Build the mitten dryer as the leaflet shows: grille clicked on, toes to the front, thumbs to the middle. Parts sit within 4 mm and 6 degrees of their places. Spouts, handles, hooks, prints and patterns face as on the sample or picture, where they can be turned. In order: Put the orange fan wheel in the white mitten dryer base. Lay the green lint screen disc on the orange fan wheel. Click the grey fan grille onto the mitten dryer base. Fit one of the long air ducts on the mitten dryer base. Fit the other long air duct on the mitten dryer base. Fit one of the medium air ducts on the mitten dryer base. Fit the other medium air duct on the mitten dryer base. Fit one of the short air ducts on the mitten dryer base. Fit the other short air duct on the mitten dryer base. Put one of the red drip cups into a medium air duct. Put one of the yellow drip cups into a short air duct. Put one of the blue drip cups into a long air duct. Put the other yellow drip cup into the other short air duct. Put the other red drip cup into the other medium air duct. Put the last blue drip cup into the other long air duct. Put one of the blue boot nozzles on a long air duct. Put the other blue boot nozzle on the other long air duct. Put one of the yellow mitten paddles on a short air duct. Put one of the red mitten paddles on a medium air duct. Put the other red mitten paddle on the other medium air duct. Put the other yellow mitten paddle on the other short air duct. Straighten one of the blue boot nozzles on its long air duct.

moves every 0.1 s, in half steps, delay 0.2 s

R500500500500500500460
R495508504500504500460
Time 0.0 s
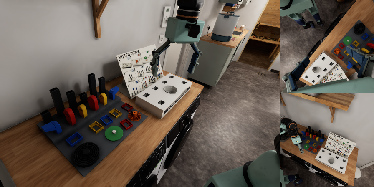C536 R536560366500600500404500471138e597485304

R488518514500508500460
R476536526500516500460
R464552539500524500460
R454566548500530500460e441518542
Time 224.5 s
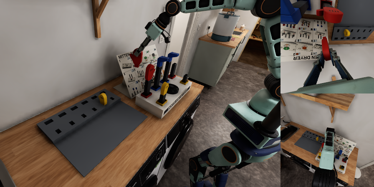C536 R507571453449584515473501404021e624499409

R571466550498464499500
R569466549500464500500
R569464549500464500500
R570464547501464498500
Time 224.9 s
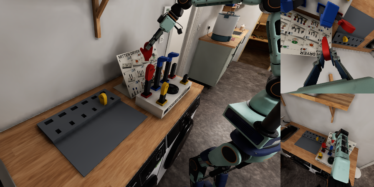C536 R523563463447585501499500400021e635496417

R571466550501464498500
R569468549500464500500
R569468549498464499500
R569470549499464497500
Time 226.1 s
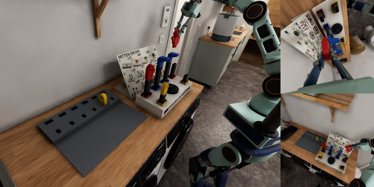C536 R568553493463585462571500430021e642514449

R523590516501488498500
R511584509503494499500
R503566502
R502540501e500496496
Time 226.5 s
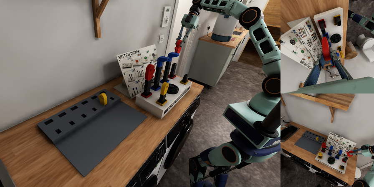C536 R575574498467585458578500438021e645517453

R500518500e493498496
R498506499e497498498
hold
hold
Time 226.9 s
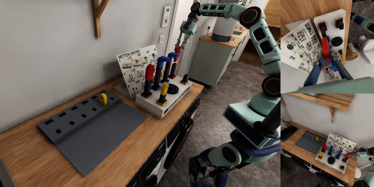C536 R574577497467585459578500438021e645517452

R502508501
R502516501
R502520501
R501518503
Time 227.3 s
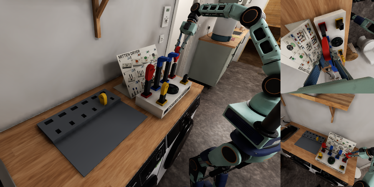C536 R575579497467585459578500438021e645517453

R500518500
R500518500
R500520500
R502524501
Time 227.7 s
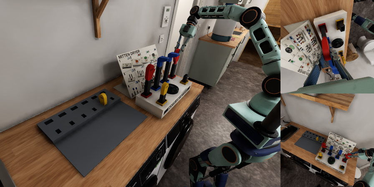C536 R575583498467585459578500438021e645517453

R502520501
hold
hold
hold
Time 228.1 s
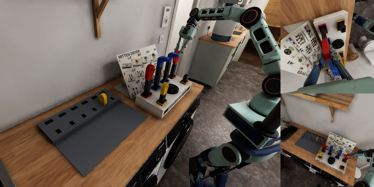C536 R575585498467585459578501438021e646517453

R499516502500502500500
R500526500
R500522500
hold
R499510502
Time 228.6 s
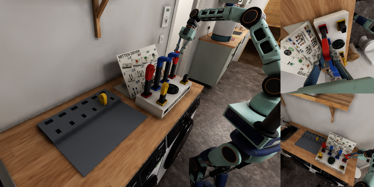C536 R575586497466585459578501437021e646517453

R499504502498500499512
hold
R500502500
hold
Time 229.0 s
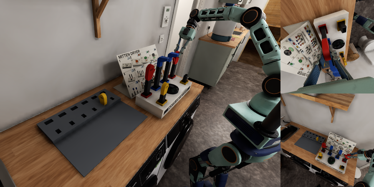C536 R575587498466584458578501437025e646518454

hold
hold
R502486504
R505468507
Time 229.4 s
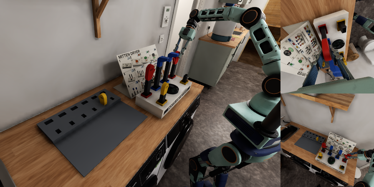C536 R575587498466584459578501437033e646518454

R510450510
R510438510500500500507
R501426505500504500500
R487426490497510501500
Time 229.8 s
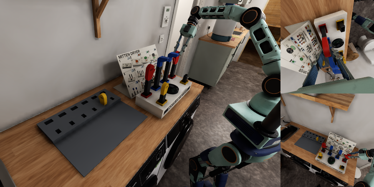C536 R576579499466584459578501437033e646517453

R459442463496520502500
R435464437495528504500
R425478425495532504500
R424484424497532505500
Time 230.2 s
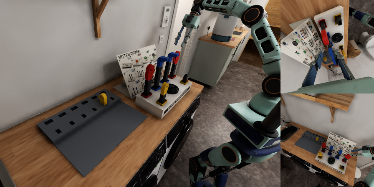C536 R571565495461583461570500429040e647510447

R424490427496532507500
R424494427496534507500
R424496427497534505500
R424498424497532505500
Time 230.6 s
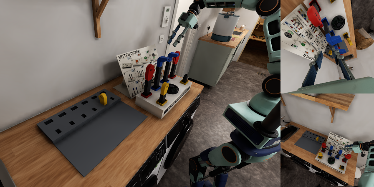C536 R554562479449581470551500414040e648499432

R424502424498532508500
R423506426498532508500
R424506427499532506500
R426510428499532506500
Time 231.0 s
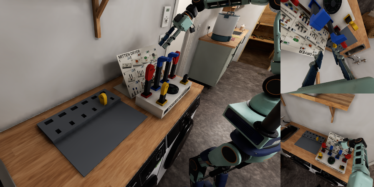C536 R537563463439578483528501404040e647493420

R427512426499532506500
R426514428500532507500
R425518430501532505500
R426518428501532503500
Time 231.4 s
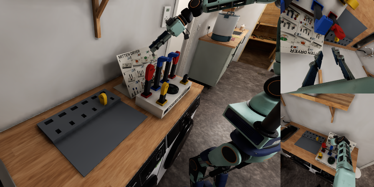C536 R518565445433574500501501400040e643491410

R428520429500532500500
R428522429498532499500
R427528431499532497500
R428532429499532497500
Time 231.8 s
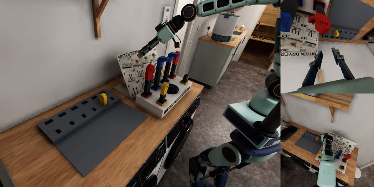C536 R505569432434574514480501402040e630493399

R428538429500532500500
R430542432502532504500
R432554442504528509500
R434568455506524513500
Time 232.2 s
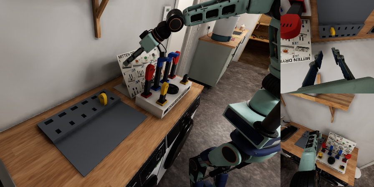C536 R489576417440575529458501409040e613504382

R439582474506518513500
R444588489506514513500
R448594502506510510500
R453596510503506506500
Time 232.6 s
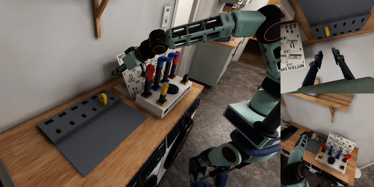C536 R475591409440568542444501417040e599521368

R461592517502504504500
R467584521
R476562518
R485544514
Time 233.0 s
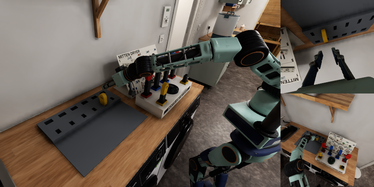C536 R465610410439564547440502420040e589538366

R493522508499500502500
hold
hold
hold
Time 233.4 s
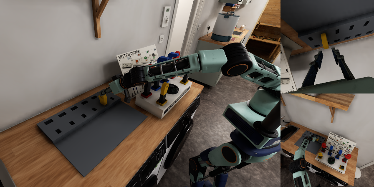C536 R462618413439564547440501420040e586543368

R495514504
R491526508
R486538513
R484540512
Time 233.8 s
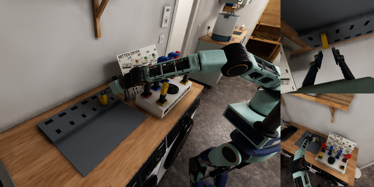C536 R461620413439564547440501420040e585546369

R487540511
R488534509500500500460
R492522507
R495512504
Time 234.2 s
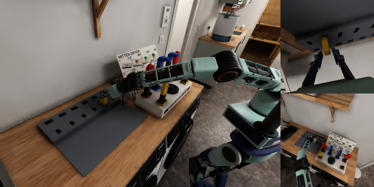C536 R458628416439564547440501420040e582554372

R499506502
hold
hold
hold
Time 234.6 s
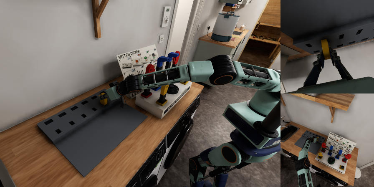C536 R457631417439564547440501420021e582556372

hold
R500488500
R500470500
R500452500
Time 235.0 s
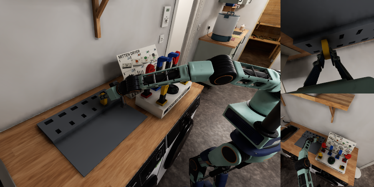C536 R457631417439564547440501420021e582555372

R502444501
R503426502500498500500
R510410503498494499500
R520400505499490497500
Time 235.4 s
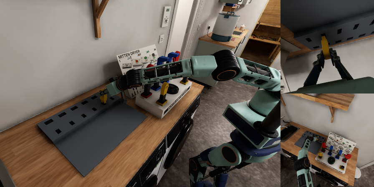C536 R457620417439564547440501420021e584547373

R527394509499488497500
R539398513498484496500
R550402517498480496500
R560410520498474496500
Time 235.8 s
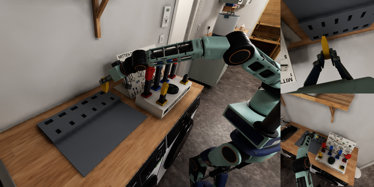C536 R462598418436565541446501416021e592527378

R568416523497472494500
R575424527497470494500
R579430527498470496500
R584434530498470496500
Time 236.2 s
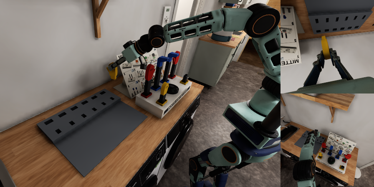C536 R476579422432568527464501407021e610506392

R586440531499472495500
R590446533499472497500
R593454535499472497500
R598460538498472499500
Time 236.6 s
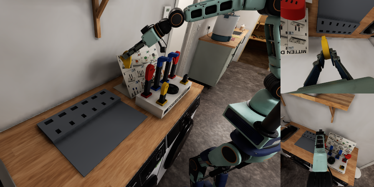C536 R494566428429570512485501401021e630495406

R598466538498474499500
R600472539498476499500
R601476537498476499500
R602482540497476501500
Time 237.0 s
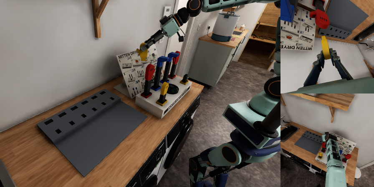C536 R516557436428570498504501400021e650489411

R602484540497476501500
R601486541499476502500
R601488544498476503500
R603494550496474502500
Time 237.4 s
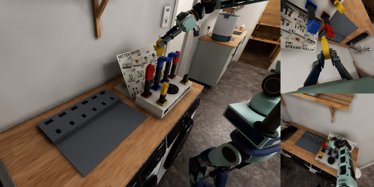C536 R538553443429569485522501402021e661486407

R601496553497472501500
R597500556497472501500
R597504560496470502500e516516560
R592508564496468502500
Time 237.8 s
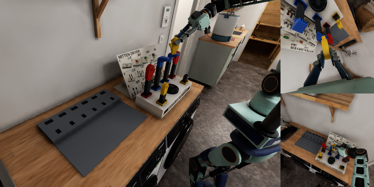C536 R560552453432568471540501408021e665487411

R589516567497466501500
R584530571497466501500
R578544570496466502500
R566566561496470502500
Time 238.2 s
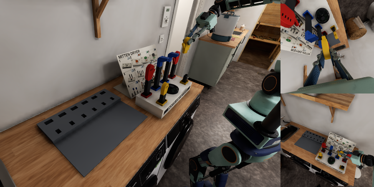C536 R580554466440566455561500421021e669494428

R551586548497478501500
R534598533498484499500
R524604523500490500500
R513600514501494498500
